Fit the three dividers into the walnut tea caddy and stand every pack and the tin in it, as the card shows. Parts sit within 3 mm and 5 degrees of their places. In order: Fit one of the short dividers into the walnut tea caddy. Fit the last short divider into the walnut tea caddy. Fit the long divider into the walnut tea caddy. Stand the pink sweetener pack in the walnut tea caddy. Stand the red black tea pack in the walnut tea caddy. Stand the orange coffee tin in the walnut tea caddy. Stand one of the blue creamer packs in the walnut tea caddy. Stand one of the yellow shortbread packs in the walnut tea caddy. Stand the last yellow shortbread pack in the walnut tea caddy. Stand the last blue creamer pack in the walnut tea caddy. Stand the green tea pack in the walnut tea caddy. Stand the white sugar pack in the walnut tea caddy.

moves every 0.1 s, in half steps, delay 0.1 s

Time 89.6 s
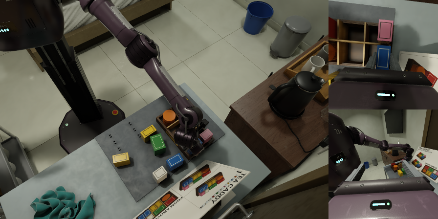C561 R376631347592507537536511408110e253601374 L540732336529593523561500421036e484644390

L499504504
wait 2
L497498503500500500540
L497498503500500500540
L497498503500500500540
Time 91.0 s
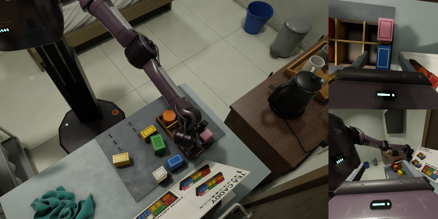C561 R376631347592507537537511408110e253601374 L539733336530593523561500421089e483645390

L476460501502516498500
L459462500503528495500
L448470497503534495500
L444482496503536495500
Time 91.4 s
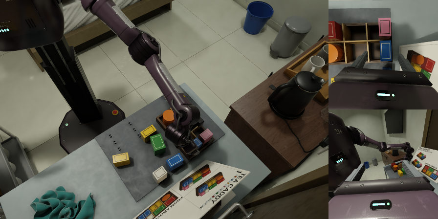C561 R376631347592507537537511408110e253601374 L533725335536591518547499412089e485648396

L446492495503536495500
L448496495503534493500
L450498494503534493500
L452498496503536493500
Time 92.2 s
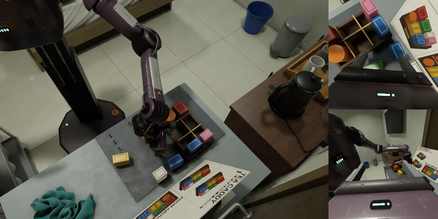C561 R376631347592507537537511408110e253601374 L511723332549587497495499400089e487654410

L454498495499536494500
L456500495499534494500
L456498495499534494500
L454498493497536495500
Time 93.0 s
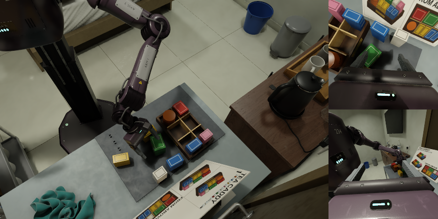C561 R376631347592507537537511408110e253601374 L491723329548582467443500418089e495646420

L452498494495534495500
L450498494495536497500
L450498494495536497500
L450498494493536497500
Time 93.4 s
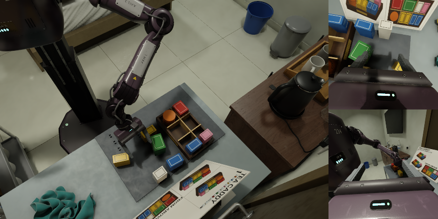C561 R376631347592507537537511408110e253601374 L480723327540579453423500436089e498641422

L448498495493536497500
L446498495493536497500
L441498494493534497500
L441500494493534497500
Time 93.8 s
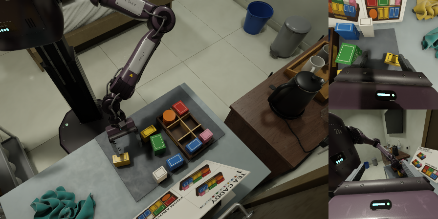C561 R376631347592507537537511408110e253601374 L468723325527576440409500459089e500637422

L450498494494528499500
L463498498496520499500
L478500501
L492500502498504500500
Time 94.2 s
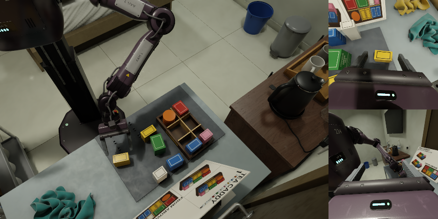C561 R376631347592507537537511408110e253601374 L458723324516573434403500477089e500638421

hold
L502500502500500500500
hold
hold
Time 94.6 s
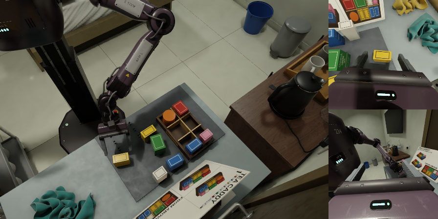C561 R376631347592507537537511408110e253601374 L458723324516573433403500477089e500638421

L500508498
L502524491
L503536487
L507542484
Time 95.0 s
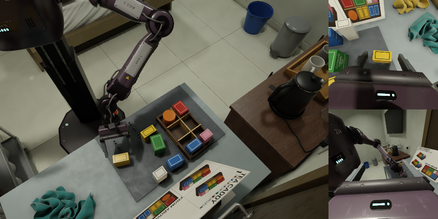C561 R376631347592507537537511408110e253601374 L459727322516573433403500477089e499639420

L505536487
L502524491
L501512496
hold
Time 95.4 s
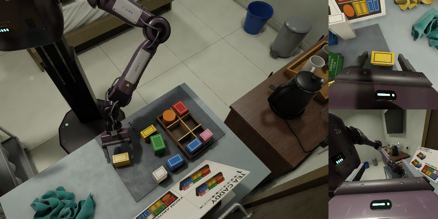C561 R376631347592507537536511408110e253601374 L459734319516573433403500477089e496643416

hold
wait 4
L504500501
hold
hold
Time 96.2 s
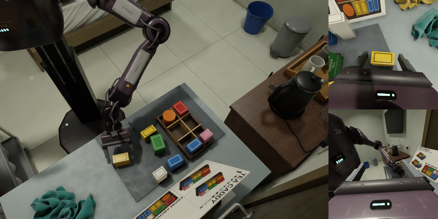C561 R376631347592507537537511408110e253601374 L460735319516573433403500477089e496644416

hold
L498498502500500500474
hold
hold
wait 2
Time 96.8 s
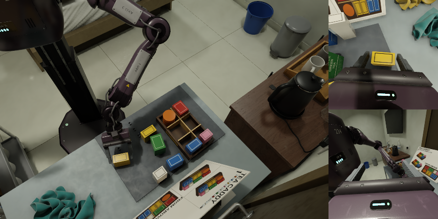C561 R376631347592507537537511408110e253601374 L460734319516573434403500477073e496643416

hold
L500494502
L503478503500500500496
L509458504500498500500
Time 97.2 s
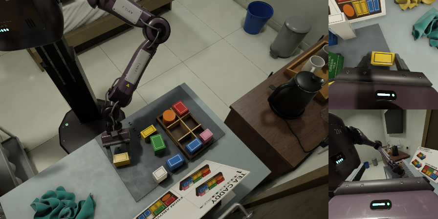C561 R376631347592507537537511408110e253601374 L460734319516573434403500477065e496643416

L519436510500496500500
L537426521500492500500
L562432532500488500500
L582444538500484500500
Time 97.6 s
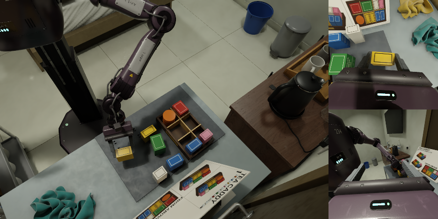C561 R376631347592507537537511408110e253601374 L466720322519573434404500473065e500636422

L593460544500482500500
L596476547500482500500
L598488547500482500500
L600492546500480500500
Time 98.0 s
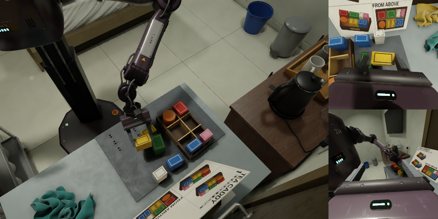C561 R376631347592507537537511408110e253601374 L487712332527573438408500460065e505625434

L600496548500480500500
L600498548500480498500
L600498548500482498500
L596502547500484500500
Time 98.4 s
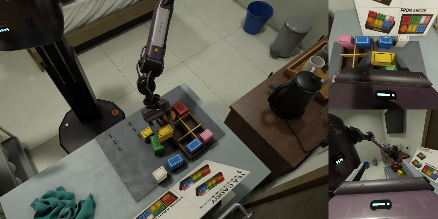C561 R376631347592507537537511408110e253601374 L509712342536573442415500447065e505616442

L589510544500486500500
L571518536500488500500
L537524521
L509524506
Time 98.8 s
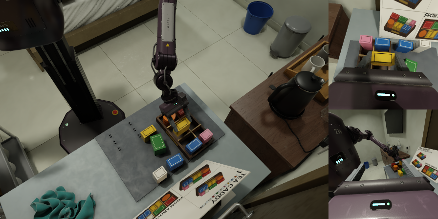C561 R376631347592507537537511408110e253601374 L527715351542573446421500439065e505612446

L498514502500500498500
hold
hold
hold
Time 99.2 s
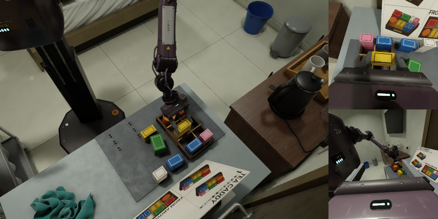C561 R376631347592507537537511408110e253601374 L527718351542573446421500439065e505614445

hold
hold
L498498500
L496498501
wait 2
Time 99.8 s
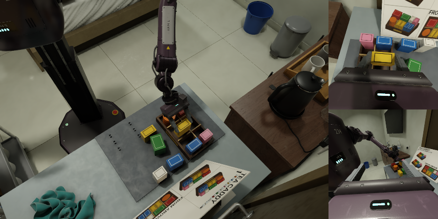C561 R376631347592507537537511408110e253601374 L527718351542573446421500439065e505614445

L498506500498500500500
L498516500498502500500
L500528502
L500536500
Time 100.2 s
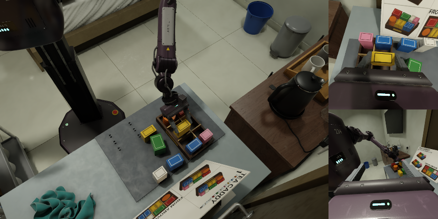C561 R376631347592507537537511408110e253601374 L527720351541573445421500439065e505615445

L500538500
L500536498e499524478
L500530500
L500520500
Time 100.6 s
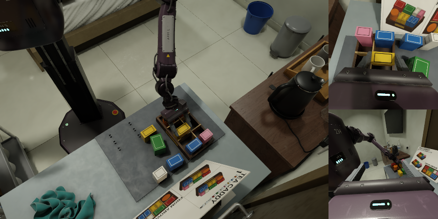C561 R376631347592507537536511408110e253601374 L527729351541573445420500440065e505621441

L497514503
L498506502
L498502502
hold
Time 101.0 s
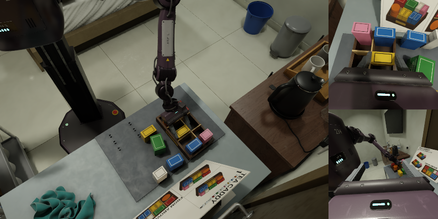C561 R376631347592507537537511408110e253601374 L528732350541573445420500439065e505623439

hold
L498498500500500500524
hold
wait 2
L498498502
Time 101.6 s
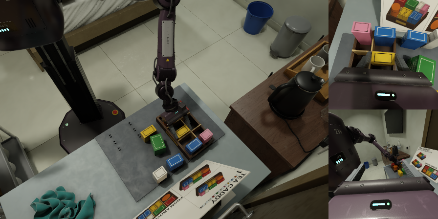C561 R376631347592507537537511408110e253601374 L527732350541573445420500439075e505623439

hold
L498496502
L498482502
L494464501
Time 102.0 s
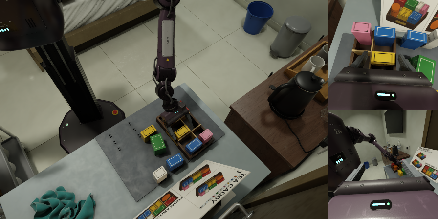C561 R376631347592507537537511408110e253601374 L527732350541573445420500440089e505623439

L470456504
L442460508
L422474510502500502500
L410490511
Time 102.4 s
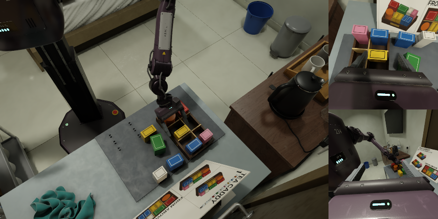C561 R376631347592507537537511408110e253601374 L519724351541573445420500439089e505618443

L406500512502500502500
L406502512
L410500511502502502500
L417500512
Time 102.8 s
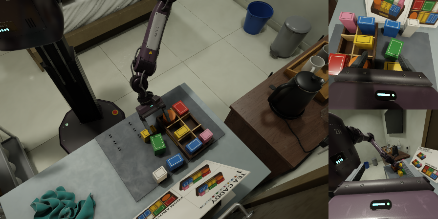C561 R376631347592507537537511408110e253601374 L498723353540575447420500440089e505620442

L434498508
L457500507
L478500505
L494498501500500500500
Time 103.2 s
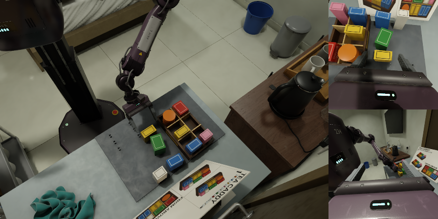C561 R376631347592507537537511408110e253601374 L486723355539575447420500440089e504624440

hold
hold
L503512497
L507528492
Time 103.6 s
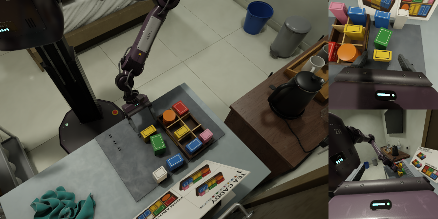C561 R376631347592507537537511408110e253601374 L486724354539575447420500440089e504624440

L510540488
L511542485
L508534490e495518478
L505522495
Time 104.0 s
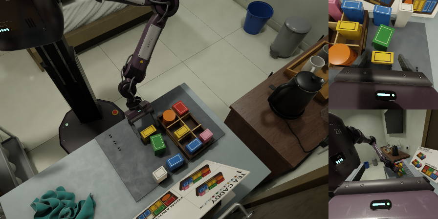C561 R376631347592507537536511408110e253601374 L488732351540575447420500440089e503630437

L503510497
hold
L498498502
hold
L498498502500500500474
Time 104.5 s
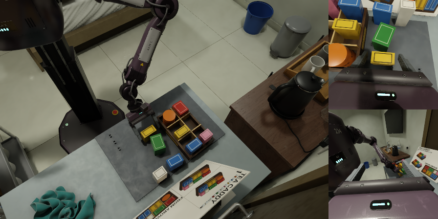C561 R376631347592507537537511408110e253601374 L489734351539575447420500440089e503631434

hold
hold
hold
hold
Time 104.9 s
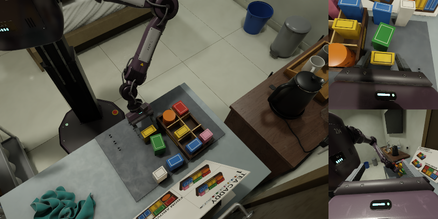C561 R376631347592507537537511408110e253601374 L489734351539575447420500440066e503631435

hold
L500496502
L500486502500500500496
L500470500
L498450502
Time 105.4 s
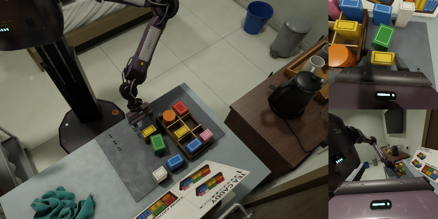C561 R376631347592507537537511408110e253601374 L489732351539575447420500440066e503630435

L500432502
L505418503
L515414505
L543430509
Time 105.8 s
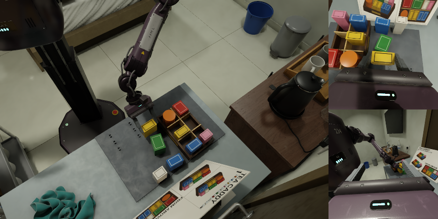C561 R376631347592507537537511408110e253601374 L490717351539575447420500440065e505621440

L571454516
L588476518500498500500
L592492521
L588500520
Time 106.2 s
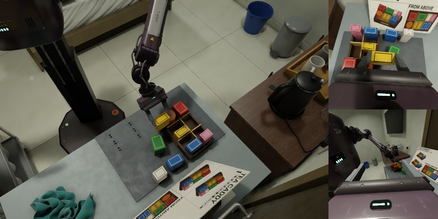C561 R376631347592507537537511408110e253601374 L506708354540575448420500439065e505609448

L580504520
L554510513500498500500
L526514509
L507510505
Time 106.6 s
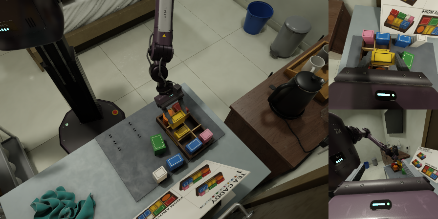C561 R376631347592507537537511408110e253601374 L521710357540576448421500439065e504606451

hold
hold
L498498502
L498500502
L498512502
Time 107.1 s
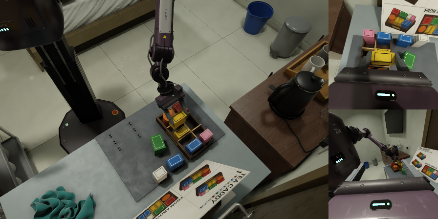C561 R376631347592507537537511408110e253601374 L521711358540576448421500439065e504606451

L498522502498502498500
L498520502
L496516501
L498526502
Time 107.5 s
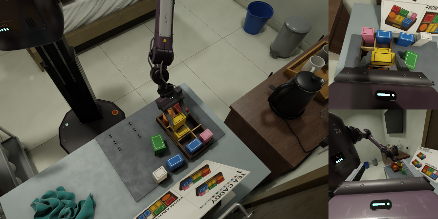C561 R376631347592507537536511408110e253601374 L521716358540575447420500440065e504608449

L500538500
L500538500
L500532502
L499532504
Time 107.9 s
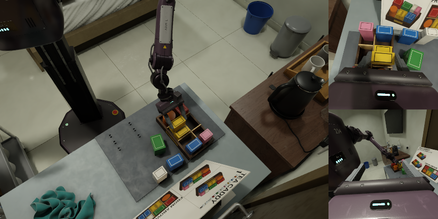C561 R376631347592507537536511408110e253601374 L522724358540575447420500439065e505613446

L497534505
L497528503
L498520502
L498514500
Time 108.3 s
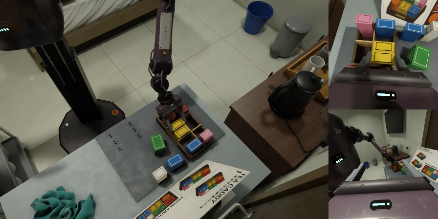C561 R376631347592507537537511408110e253601374 L522731358540575447420500440065e505618444

L498508502
L498502502
hold
hold
L498498500500500500523
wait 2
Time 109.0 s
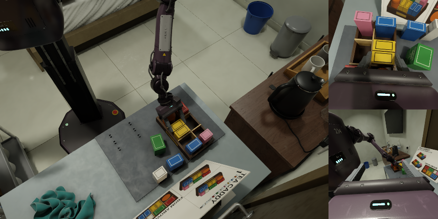C561 R376631347592507537537511408110e253601374 L522732358540575447420500439065e505620443

hold
hold
L498498502
L498488500
